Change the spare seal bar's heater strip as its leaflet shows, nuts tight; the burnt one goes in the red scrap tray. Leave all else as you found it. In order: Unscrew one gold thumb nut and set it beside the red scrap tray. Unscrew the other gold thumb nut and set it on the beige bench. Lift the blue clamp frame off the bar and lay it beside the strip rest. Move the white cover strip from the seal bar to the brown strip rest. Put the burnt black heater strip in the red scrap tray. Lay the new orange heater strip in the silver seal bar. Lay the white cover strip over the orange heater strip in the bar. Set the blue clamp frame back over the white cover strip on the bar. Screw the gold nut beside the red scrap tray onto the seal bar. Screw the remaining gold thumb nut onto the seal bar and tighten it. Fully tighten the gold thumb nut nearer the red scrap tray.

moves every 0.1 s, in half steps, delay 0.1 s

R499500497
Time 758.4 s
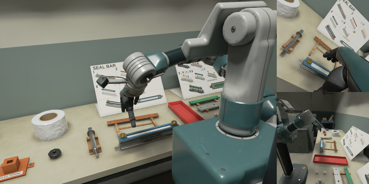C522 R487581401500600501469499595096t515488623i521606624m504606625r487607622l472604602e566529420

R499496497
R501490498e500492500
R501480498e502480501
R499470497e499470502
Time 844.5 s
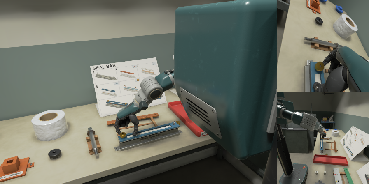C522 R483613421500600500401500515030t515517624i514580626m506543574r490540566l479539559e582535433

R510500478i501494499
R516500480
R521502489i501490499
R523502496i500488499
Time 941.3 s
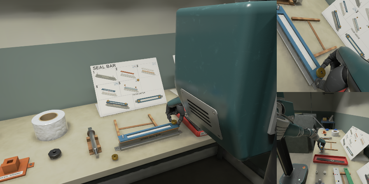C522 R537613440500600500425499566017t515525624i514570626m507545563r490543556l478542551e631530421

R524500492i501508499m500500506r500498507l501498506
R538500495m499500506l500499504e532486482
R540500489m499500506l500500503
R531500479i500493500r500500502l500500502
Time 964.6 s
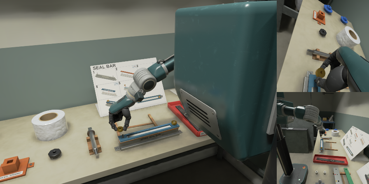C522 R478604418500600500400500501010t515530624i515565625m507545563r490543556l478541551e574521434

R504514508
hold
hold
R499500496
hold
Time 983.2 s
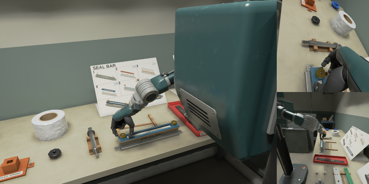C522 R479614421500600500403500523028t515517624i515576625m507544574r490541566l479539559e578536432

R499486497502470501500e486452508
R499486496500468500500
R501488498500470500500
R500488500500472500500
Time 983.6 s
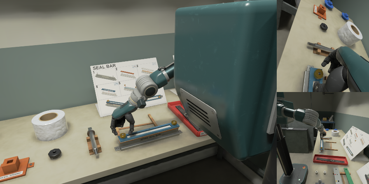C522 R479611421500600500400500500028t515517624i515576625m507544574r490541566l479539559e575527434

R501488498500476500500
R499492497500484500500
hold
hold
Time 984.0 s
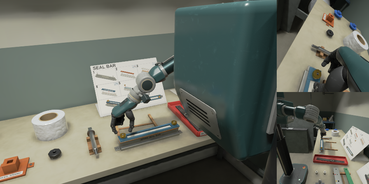C522 R479609421500600500402500483028t515517624i515576625m507544574r490541566l479539559e574522434

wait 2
Rt500497501i501505501m499500505
Rt500488502i503515502m498505523
Rt500478500i505521500m498523542
Rt500476498i504522498m501555544
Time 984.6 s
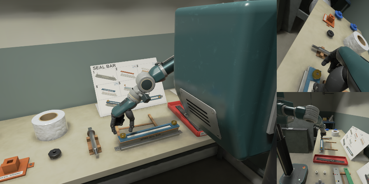C522 R479609421500600500402500483035t515513625i516582627m505543581r490541566l479539559e574523434

Rt500482497i505515497m504553528
Rm501540509
Rm500517500
hold
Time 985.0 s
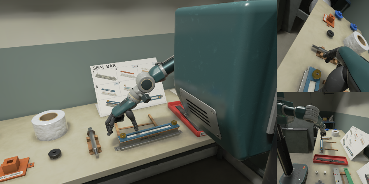C522 R479609421500600500402500483096t515489623i523605625m507602626r490541566l479539559e574523434

hold
Rm500501500
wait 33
Rt500502501i500499500m500499500
R499502496t500511502i500493501m500494500
Rt500517501i500488500m500488500
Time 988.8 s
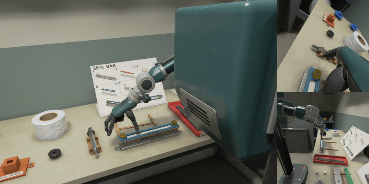C522 R479609421500600500402500483096t515488623i523604625m506606625r490541566l479539559e574523434

R499502496m500488500
R499502497t500510499m500488500
Rt500510500i501495499m500488500
R499502497t500513500i500489500m500488500
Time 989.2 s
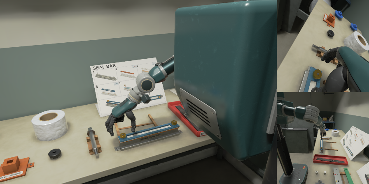C522 R479610421500600500402500483072t515505624i523592625m506593625r490541566l479539559e574523434

R499502497t500514500i500487500m500488500
R499504497t500511500i500487500m500488500
Rt500507500i500488500m500489500e509520499
R499502496t501504499i500497500m500497499
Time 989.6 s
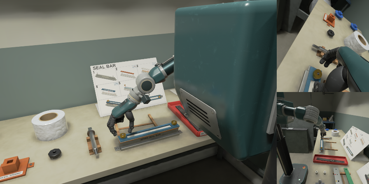C522 R479610421500600500402500483043t515520624i524578625m506577625r490541566l479539559e573523434

R499502496t500498500i500499500m500499500
R499502497t500499500i500499500m500499500
Rt501511498i499492499m500492499r500500499l500500499
R499502497t500501500i500499500m500498500r500500501l501500500
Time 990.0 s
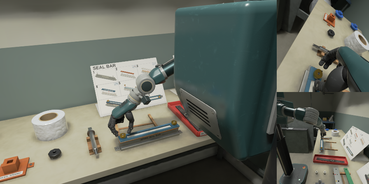C522 R479611421500600500402500483036t515522624i524573625m506573625r490541566l479539559e574526434

R499502497t500504500i500498500m500498500r500499500
R499504496t499495502i501501501m500502501r500500501l500500501
Rt500497501
R499504496
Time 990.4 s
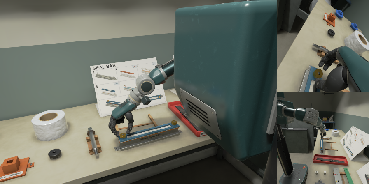C522 R479611421500600500402500483028t515526624i524570625m506569625r490540566l479539559e574526434

R499510497t500499500
R499516497
hold
R499502497
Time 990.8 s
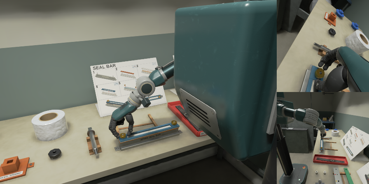C522 R479614421500600500402500483031t515524625i524570626m506570625r490541566l479539560e574528433

hold
Rt500506500i500494500m500495500
hold
Rt500506500i500493500m500495500
Rt500505500i500493500m500495500
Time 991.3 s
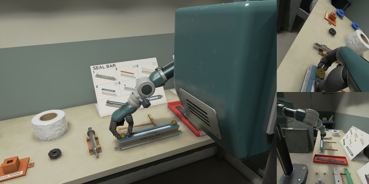C522 R479614421500600500402500483023t515528625i524566626m506566625r490541566l479539560e574528433

Rt500500499i499498500m500495500
Rt500503499i499496499m500499499
Rt501514496i498491497m500495497r500500498l500500498
Rt502525492i498486495m499490495r500500497l501500497
Rt503529489i498484494m499488494
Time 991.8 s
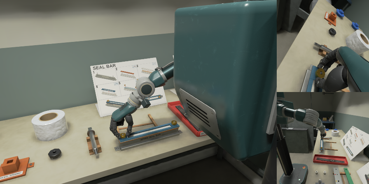C522 R479614421500600500402500483019t515529624i524563626m506563625r490541566l479539560e574528433

Rr500500497l501501497
Rt503528489i497484494m500488495r500500497
Rl500500498
Rr500500497l500500498
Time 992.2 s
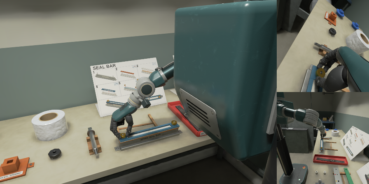C522 R479614421500600500402500483016t515531624i525562626m505562624r490540562l479540556e574528433

hold
Rr500500497l500501498
R499500497500510500500
R499500496500528500500
R499500496500540500500r499501498l500501498
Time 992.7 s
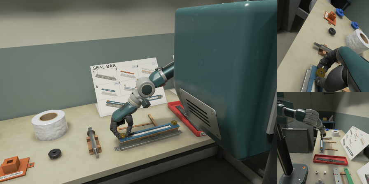C522 R479614421500600500401500486016t515531624i525562626m506562625r491540558l479541553e574528433

R499500497500544500500
R499500497500546500500t505525491i497486495m500489495
R498500499500546500500t505522492i497488496m500491496r500502499
R498500499501544498500
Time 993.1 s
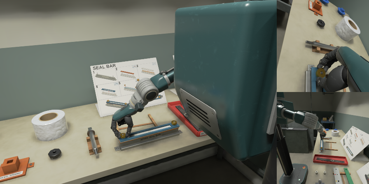C522 R479614421500600500401500517016t513531624i525562626m506563625r490541556l478542551e577535432

R498500499501544498500
R498500499500544500500
R498500499500546500500t506523492
R498500499501546498500t506526491i497486495m499489496
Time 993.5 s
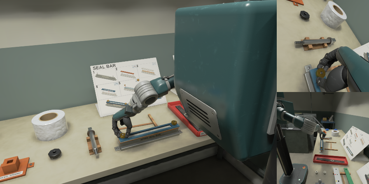C522 R479614421500600500415500552017t513530624i525562626m506563625r490543556l478542551e577546429

R499500497501544498500t507529489i497484494m499488495
R499498497501538498500t507531487i496483494m499486494
R498500499500526500500
R500500500500518500500t508531487
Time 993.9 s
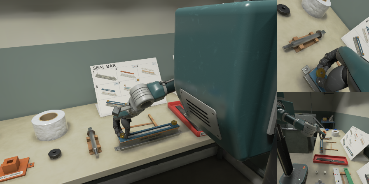C522 R479614420500600500432500574016t513531624i525561626m506562625r490543556l478542551e574550426

R501498498501514498500m500487494
R501500498501514498500
R501500498500516500500
R501500498500516500500
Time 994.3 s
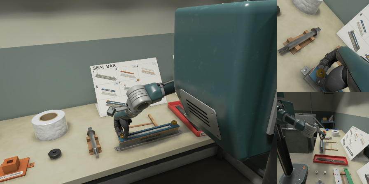C522 R479614420500600500442500581017t513530624i524562626m506562625r490543556l478542551e572552425

R501500498501514498500
R501500498501514498500
R501500498500516500500t510531487i497483493
R501500498500516500500
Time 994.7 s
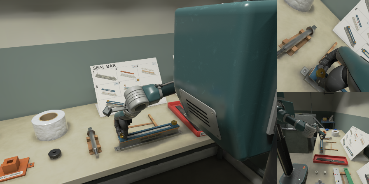C522 R479614420500600500451500587017t512531624i524562626m506563625r490543556l478542551e570554424

R501500498500516500500
R499500497501516498500
R499500497501516498500
R501500498500516500500
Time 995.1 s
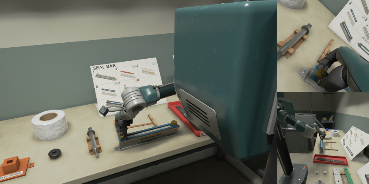C522 R479614420500600500461500592017t513530624i524561626m506563625r490543556l478542551e567556422

R501500498500496500500
hold
Rt511532487
hold
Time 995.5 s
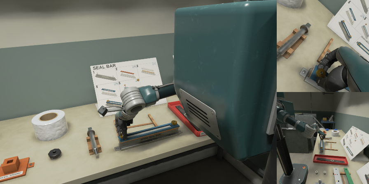C522 R479614420500600500462500592017t513530624i524562626m506562625r490543556l478542551e567556422

hold
R499500497500506500500
R499500497500520500500
R499500497500534500500
R499500497500540500500
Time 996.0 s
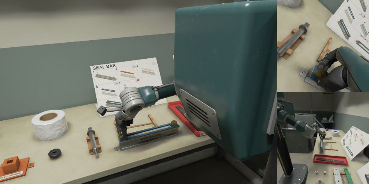C522 R479614420500600500471500596017t514530624i524562626m506563625r490543556l478542551e564558420

R499500497501534498500
R501500498501520498500
hold
Rt512532487m499485494
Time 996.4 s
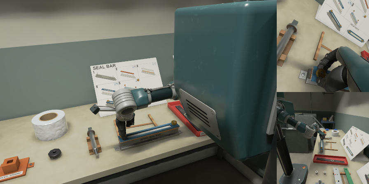C522 R479614420500600501489499599017t513531624i524561626m507563625r490543556l478542551e561560417

hold
Rt509522493i498489496m499490496
Rt502505499i500497499m500498499
Rt500499500i500501500m500501500
R501500498t500499500i499502500
Rt501498500i499502500m500502500
Rt501498500i499502500m500502500
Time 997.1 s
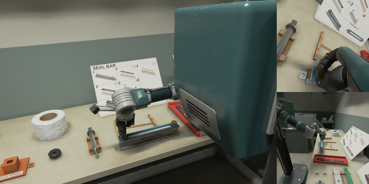C522 R479614420500600501490499599021t512528624i524563626m506565625r490543556l478542551e561560417

Rt501494500i500506500m500507500r500499502l500499501
Rt502495500i500507500m500505500r500497503l501497503
Rt502497500i500504500m500502500r500498506l500498505
Rt502500500r500499504l500499503
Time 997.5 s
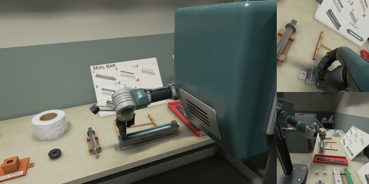C522 R479614420500600501490499600033t514523625i524570626m506571625r490541558l479539553e561560417

R501494498r500500503l500500502
R503478499r500500502l500501503
R508464503500498500500r500500502
R519460507500490500500r500500502e523476523
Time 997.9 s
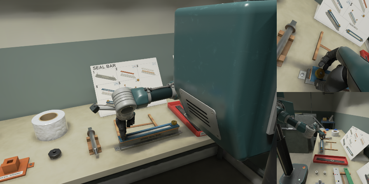C522 R479612420500600501490499599032t515523625i523570626m506569625r490540562l478539556e561560417

R532464512500482500500r500500502l501500501e544472531
R545478517500474500500r500500502e565476532
R552490521500468500500r500500502e582478532
R558496523500464500500l500499501e592478527
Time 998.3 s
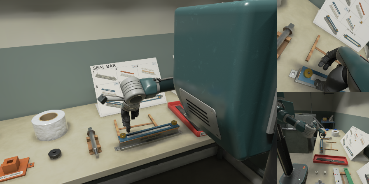C522 R485605423500600501478500597031t515523625i523570626m506569625r490540565l479540558e570555423

R559498524500464500500e596474522
R562500523500464500500e598472517
R562500523500464500500e598470510
R559500524499464502500e597468503
